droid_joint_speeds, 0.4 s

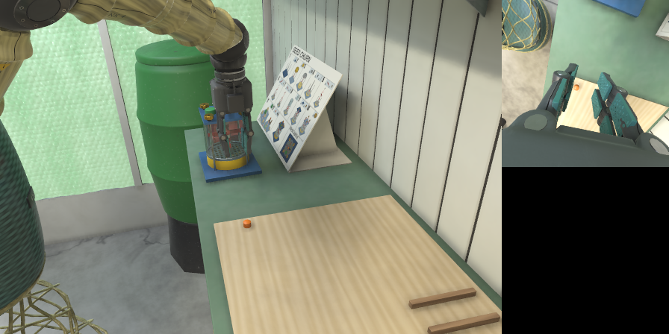R joints 142 30 46 110 -50 -68 -30, 664 -102 174, 0 1 -100, 99 -10 0, 35. Torso joints 525. Base. Camera 445 -900 555, 26 84 -47, 94 -33 -6

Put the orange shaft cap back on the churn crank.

[-0.06, 0.26, -0.26, 0.24, -0.32, 0.21, -0.02, 0.69, 0.001, 0.000, 0.000, 0.000]
